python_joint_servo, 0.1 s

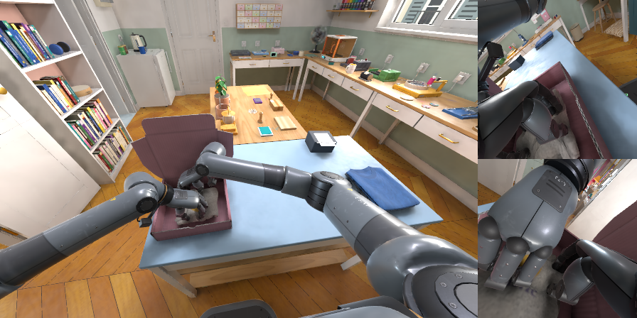R joints 58 25 -63 88 74 -57 -20, 540 118 29, 0 0 -100, 9 100 0, 32, tips 17 22 123, 26 69 125, 6 72 125, -15 69 122. L joints 26 65 -44 128 79 -56 -25, 438 108 31, -1 -1 -100, -17 99 -1, 30, tips 17 -23 124, 25 -68 125, 6 -71 124, -15 -69 121. Torso joints 579. Base. Head -9 43. Camera 132 -12 580, 72 -11 -68, -15 -99 0
right.servo_j([1.006, 0.430, -1.095, 1.536, 1.292, -0.987, -0.352])
right.gripper.move(0.032)
right.move_thumb(0.017, 0.022, 0.123)
right.move_index(0.026, 0.069, 0.125)
right.move_middle(0.006, 0.072, 0.125)
right.move_ring(-0.015, 0.069, 0.122)
left.servo_j([0.456, 1.127, -0.762, 2.229, 1.378, -0.976, -0.445])
left.gripper.move(0.030)
left.move_thumb(0.017, -0.023, 0.124)
left.move_index(0.025, -0.068, 0.125)
left.move_middle(0.006, -0.071, 0.124)
left.move_ring(-0.015, -0.069, 0.121)
torso.move(0.579)
base.move(0.000, 0.000, 0.000)
head.move(-0.150, 0.750)

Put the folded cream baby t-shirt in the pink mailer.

right.servo_j([1.004, 0.433, -1.093, 1.538, 1.294, -0.987, -0.354])
right.gripper.move(0.047)
right.move_thumb(0.017, 0.014, 0.123)
right.move_index(0.027, 0.082, 0.122)
right.move_middle(0.006, 0.076, 0.124)
right.move_ring(-0.015, 0.075, 0.121)
left.servo_j([0.457, 1.126, -0.763, 2.228, 1.378, -0.977, -0.444])
left.gripper.move(0.043)
left.move_thumb(0.017, -0.018, 0.123)
left.move_index(0.026, -0.076, 0.124)
left.move_middle(0.006, -0.081, 0.124)
left.move_ring(-0.016, -0.081, 0.120)
head.move(-0.152, 0.750)
